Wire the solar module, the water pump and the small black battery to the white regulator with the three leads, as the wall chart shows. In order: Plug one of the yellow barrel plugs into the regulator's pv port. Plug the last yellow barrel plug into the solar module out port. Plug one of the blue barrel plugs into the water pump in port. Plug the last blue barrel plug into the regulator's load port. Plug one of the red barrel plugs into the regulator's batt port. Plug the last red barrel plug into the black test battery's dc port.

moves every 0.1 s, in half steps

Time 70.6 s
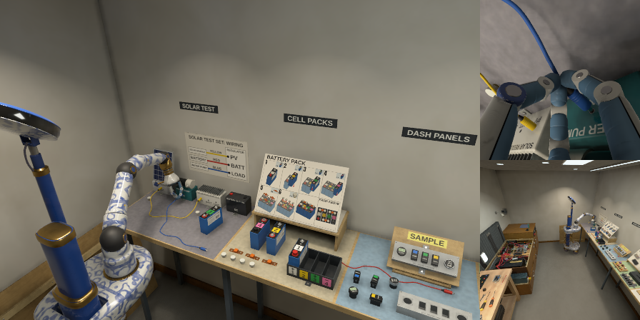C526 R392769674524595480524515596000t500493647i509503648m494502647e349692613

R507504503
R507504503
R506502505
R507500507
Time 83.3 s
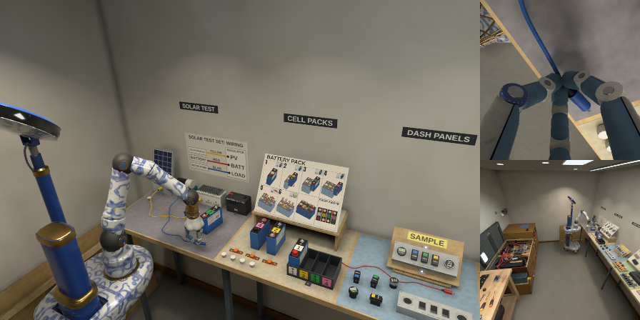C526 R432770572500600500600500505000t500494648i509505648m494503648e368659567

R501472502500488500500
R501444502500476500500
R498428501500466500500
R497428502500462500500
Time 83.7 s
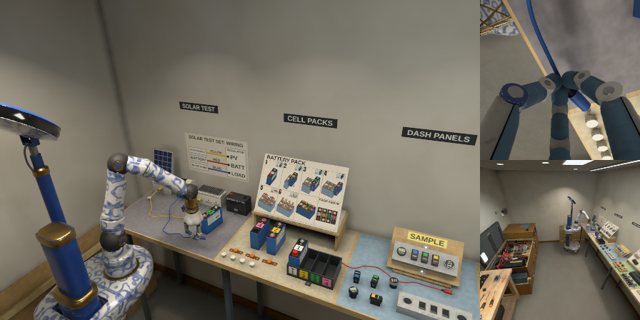C526 R432761572500600500598500519000t500494648i509505648m494503648e364656560

R493432507498460501500
R489440515498460501500
R480460527501460502500
R469480539501460502500
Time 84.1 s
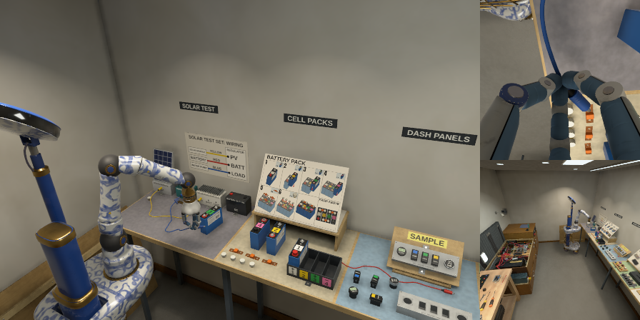C526 R430749575500600500589500546000t500494648i509505648m494503648e359654551

R463492545500460500500
R465494547498460501500
R466496546500460503500
R470496548501462502500
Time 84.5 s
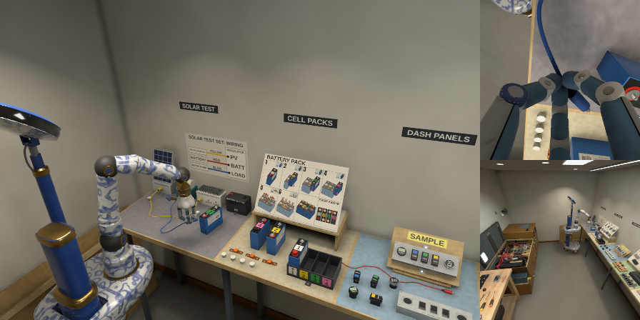C526 R423747584499600499572501570000t500494648i509505648m494503648e357653549

R472496551501460502500
R476496553500460500500
R480498558500460500500
R487500561501460502500
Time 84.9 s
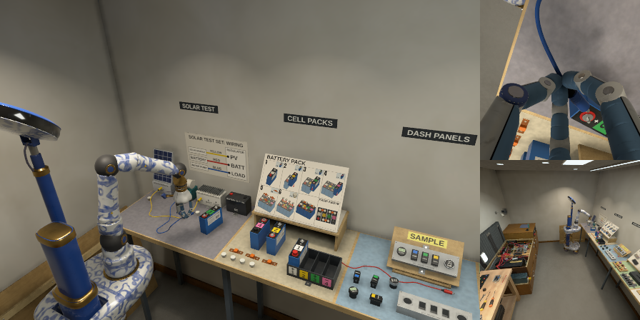C526 R417747595500600499549501587000t500494648i509505648m494503648e356653552

R493502566501460502500
R500504573500462500500
R507504583500464500500
R516506592501470502500e512526582
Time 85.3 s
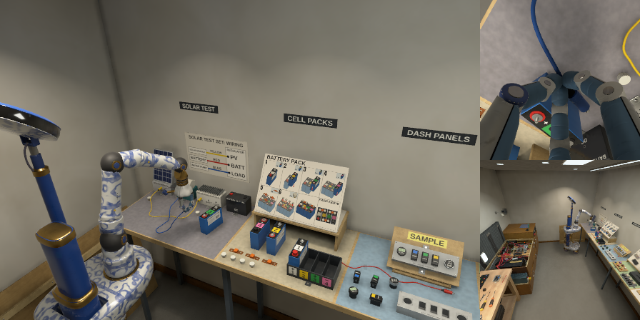C526 R417747610499600498523502597000t500494648i509505648m494503648e358656564

R524510600501482502500
R532514605
R544528597
R553542582
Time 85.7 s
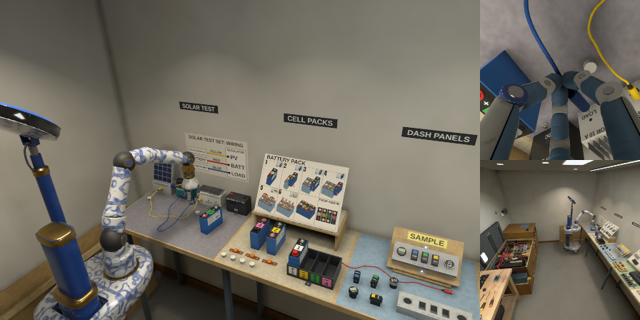C526 R423750631499600498514503599000t500494648i509505648m494503648e364665583

R561562559
R565574537
R557568521
R542550512
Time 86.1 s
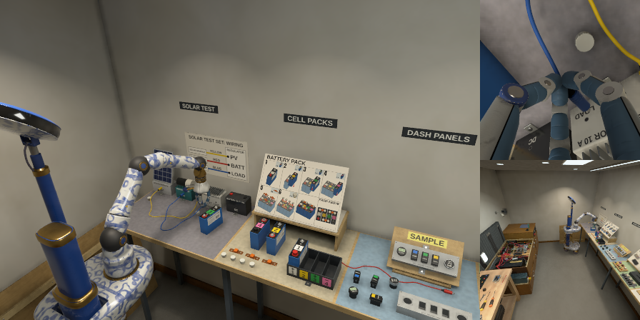C526 R435764641498600498514503599000t500494648i509505648m494503648e374678595

R526528506
R514514502
hold
R500500500502500499500
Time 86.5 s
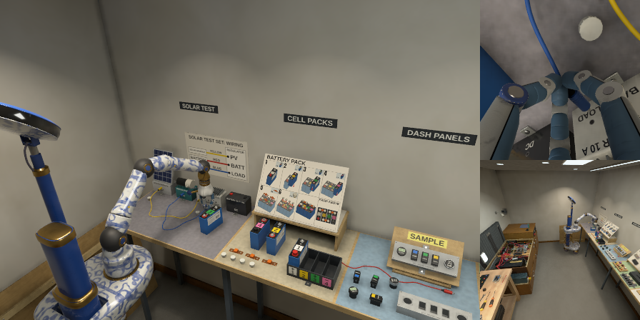C526 R439768642499600498515502599000t500494648i509505648m494503648e377681597

hold
hold
R508496504
R516494508
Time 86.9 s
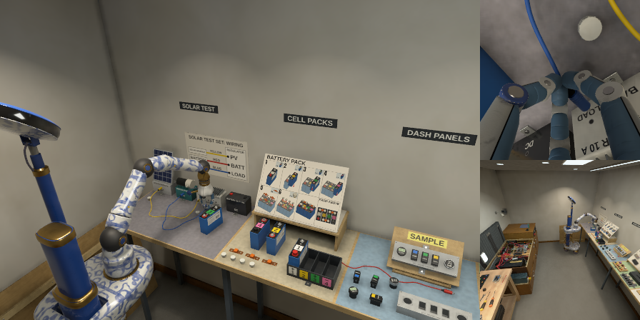C526 R439768642499600499515501599000t500494648i509505648m494503648e377681597

R518496512500498500500
R515500511
hold
hold
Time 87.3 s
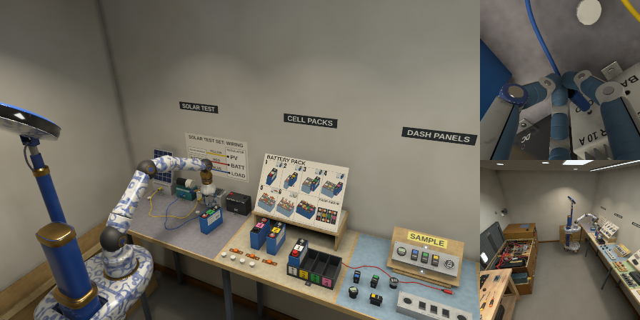C526 R442767644499600499514501599000t500494648i509505648m494503648e380684598

R500500500502500499500
hold
hold
R502502503
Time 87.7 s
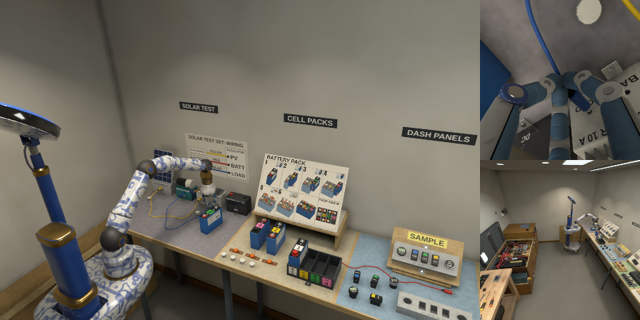C526 R442768645499600499514501599000t500494648i509505648m494503648e380684598

R505504504
R508506504
R507506503
R505504504
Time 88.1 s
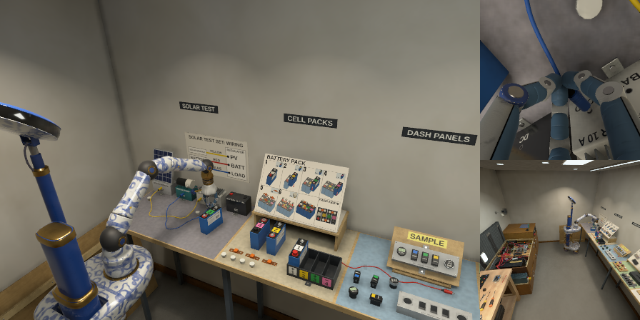C526 R443769645499600499514501599000t500494648i509505648m494503648e381685599

R506504505
R505504507
R505504507
R503500505
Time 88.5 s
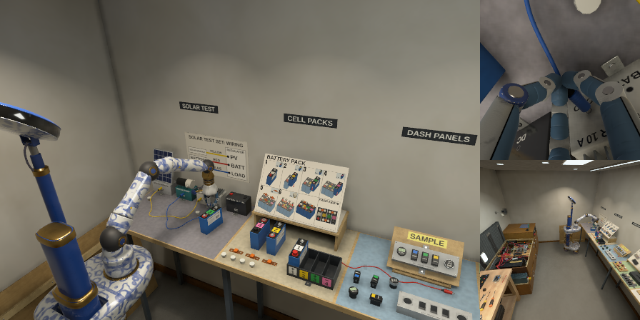C526 R444770646499600499514501599000t500494648i509505648m494503648e382687600

hold
hold
hold
R503498508502500499500
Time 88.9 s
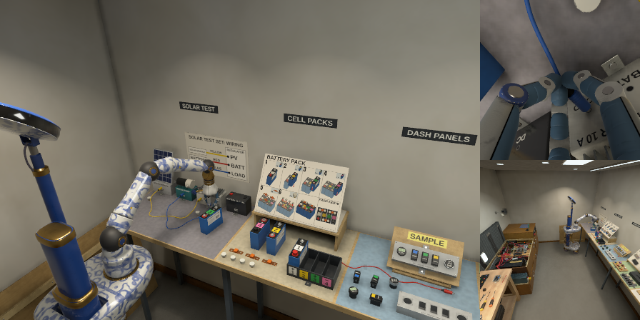C526 R445770647499600499514501599000t500494648i509505648m494503648e382687600

R504498512503500498500
R505498514505500497500
R505498514507500495500
R506498513
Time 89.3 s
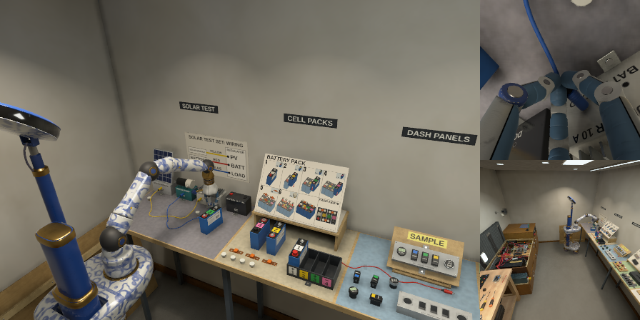C526 R445770648501600502514498599000t500493648i509504648m494502648e382687600

R504498509i485492491
hold
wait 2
R504498509504500499500
R505498511506500498500
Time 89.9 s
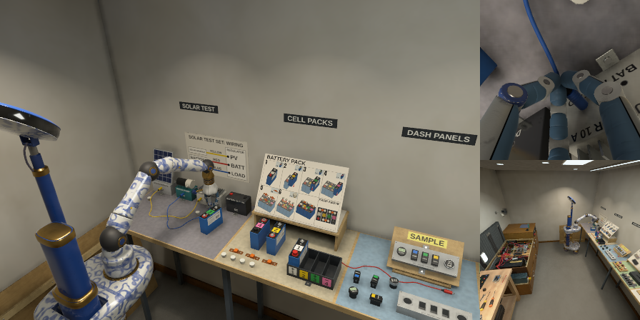C526 R445769649502600503514497599000t500492648i509504648m494501647e382687599

R506498513507500495500
R506500513
R505500511503500498500
hold
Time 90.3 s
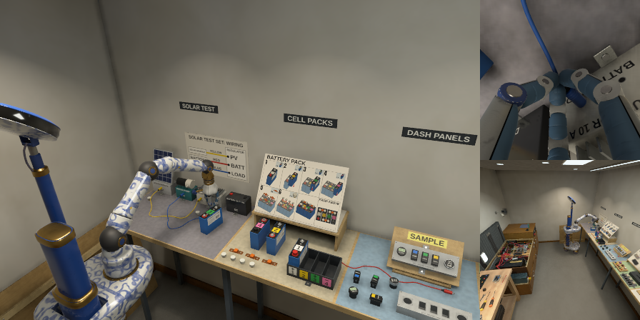C526 R446769650503600505514495599000t500491649i510502648m494500647e382686599

hold
R502500506498500501500
R500500500497500502500
R499500498495500503500
